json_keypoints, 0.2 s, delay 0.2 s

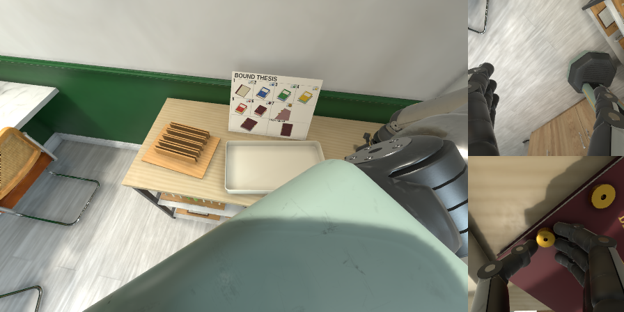R 157 -716 830, 0 0 -100, -65 -76 0, 21, tips 0 -20 144, 23 19 146, 0 18 147, -23 19 146. L 388 578 1132, 0 0 -100, 0 -100 0, 126, tips 0 76 145, 23 -74 147, 0 -74 147, -23 -74 147. Base. Head -32 58. Camera 111 -37 1552, 45 -27 -85, -52 -85 0
{"right": {"points": [157.0, -716.3, 949.6, 170.5, -700.5, 829.7, 144.3, -731.5, 829.5], "thumb": [0.0, -19.9, 144.5], "index": [23.0, 18.9, 146.3], "middle": [0.0, 18.4, 146.7], "ring": [-23.0, 18.5, 146.3]}, "left": {"points": [388.6, 577.7, 1252.4, 388.3, 504.7, 1132.4, 388.4, 650.8, 1132.4], "thumb": [0.0, 75.7, 144.9], "index": [23.0, -74.1, 146.5], "middle": [0.0, -74.1, 146.5], "ring": [-23.0, -74.1, 146.5]}, "base": [0.0, 0.0, 0.000], "head": [-0.551, 1.017]}

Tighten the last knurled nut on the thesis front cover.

{"right": {"points": [161.7, -713.8, 948.8, 172.2, -709.1, 828.9, 151.6, -718.2, 828.8], "thumb": [0.0, -13.9, 143.5], "index": [23.0, 15.7, 146.3], "middle": [0.0, 14.2, 146.1], "ring": [-23.0, 15.3, 146.3]}, "left": {"points": [388.9, 577.6, 1252.4, 388.6, 504.5, 1132.4, 388.7, 650.6, 1132.4]}, "head": [-0.549, 1.017]}
